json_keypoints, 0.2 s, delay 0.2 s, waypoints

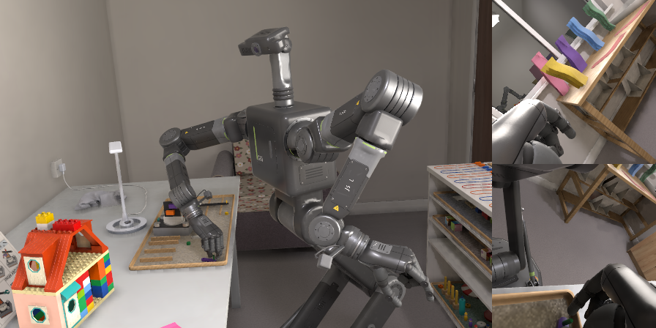R 250 -83 31, 0 0 -100, -48 88 0, 6, tips 15 32 125, 16 62 125, 6 43 75, -10 40 66, -21 39 59. L 47 623 169, -37 25 -89, 52 -74 -42, 35, tips 15 -12 124, 15 -81 125, 7 -44 74, -10 -41 66, -22 -39 60. Base. Camera 665 1323 696, -35 -90 -24, -92 38 -7
{"right": {"points": [250.1, -83.3, 150.9, 256.4, -94.5, 30.9, 244.1, -71.9, 30.9], "thumb": [14.9, 32.0, 124.7], "index": [15.9, 61.8, 125.0], "middle": [6.2, 43.5, 74.7], "ring": [-9.5, 40.0, 65.9], "little": [-21.3, 39.5, 59.1]}, "left": {"points": [91.7, 593.4, 276.3, 61.1, 602.6, 157.4, 32.4, 643.4, 180.8], "thumb": [15.5, -12.3, 124.1], "index": [15.0, -81.3, 125.3], "middle": [6.6, -43.6, 74.1], "ring": [-10.1, -40.6, 65.6], "little": [-21.7, -38.9, 59.5]}, "base": [0.0, 0.0, 0.000]}

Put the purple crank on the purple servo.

{"right": {"points": [250.9, -82.7, 150.7, 254.8, -91.5, 30.7, 245.3, -74.0, 30.8], "thumb": [14.9, 41.5, 124.0], "index": [15.7, 53.5, 125.4], "middle": [6.2, 43.4, 74.7], "ring": [-9.5, 40.0, 65.6], "little": [-21.1, 39.5, 58.4]}, "left": {"points": [91.7, 593.0, 276.5, 61.1, 602.1, 157.6, 32.2, 643.1, 181.1], "thumb": [15.4, -12.4, 124.1], "index": [14.9, -81.2, 125.3], "middle": [5.8, -43.6, 73.4], "ring": [-10.1, -40.6, 65.2], "little": [-21.5, -38.8, 59.5]}, "base": [0.0, 0.5, 0.001]}
